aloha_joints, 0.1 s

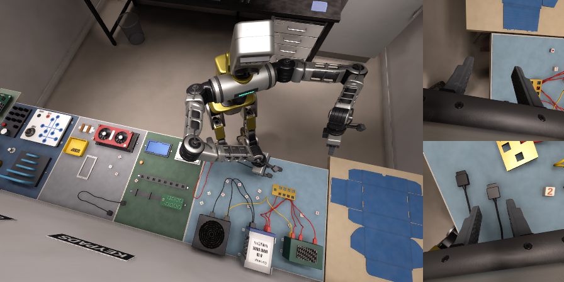R joints 107 21 -118 107 81 -44 42, 452 11 916, 29 33 -90, 75 -66 0, 39. L joints 101 63 -84 116 77 -97 100, 457 303 1055, 38 19 -91, 73 -66 17, 59. Torso joints 392. Base. Camera 579 -273 1935, -34 6 -94, 29 96 -5
[1.771, 1.106, -1.459, 2.017, 1.351, -1.699, 1.738, 0.54, 1.874, 0.365, -2.060, 1.864, 1.420, -0.770, 0.741, 0.35, 0.392, 0.000, 0.000, 0.000]

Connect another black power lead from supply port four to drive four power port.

[1.770, 1.107, -1.460, 2.019, 1.350, -1.698, 1.739, 0.54, 1.812, 0.297, -2.086, 1.767, 1.393, -0.728, 0.736, 0.31, 0.392, 0.000, 0.000, 0.000]
